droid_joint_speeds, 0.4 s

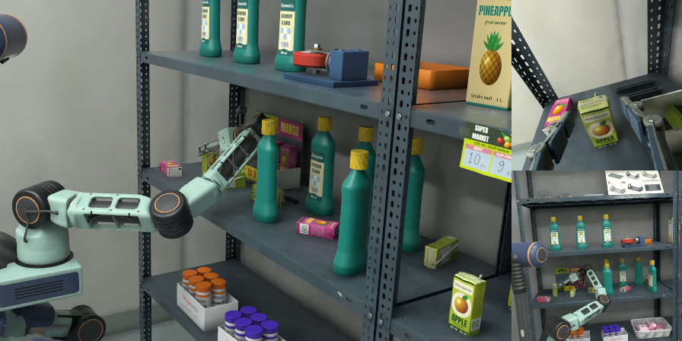R joints 52 90 122 75 -40 86 -54, 567 65 88, -1 92 -40, 100 1 0, 76. Torso joints 43. Base. Camera -351 -1632 532, 52 82 -25, 85 -53 3

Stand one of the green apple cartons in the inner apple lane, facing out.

[-0.02, -0.01, 0.00, -0.02, 0.01, 0.02, -0.01, 0.45, 0.000, 0.000, 0.000, 0.000]
